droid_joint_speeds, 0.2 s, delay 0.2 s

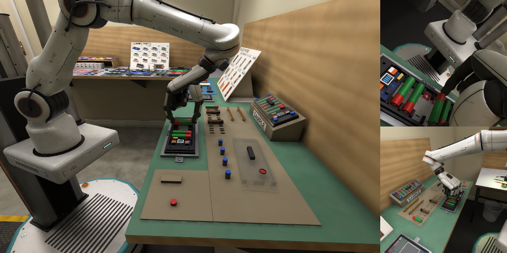R joints -23 32 75 -53 141 128, 513 186 875, 0 1 -100, -94 -34 0, 38, tips 21 26 177, 21 106 178, 9 64 89, -15 61 79, -31 59 72. Torso joints 347. Base. Camera 749 -343 1143, -32 83 -46, 93 37 1

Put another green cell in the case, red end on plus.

[-0.03, 0.03, 0.06, 0.07, -0.11, 0.13, 0.83, 0.000, 0.000, 0.000, 0.000, 0.000, 0.000, 0.000, 0.000, 0.000, 0.000, 0.000, 0.000, 0.000, 0.000, 0.000, 0.000, 0.000, 0.000, 0.00]
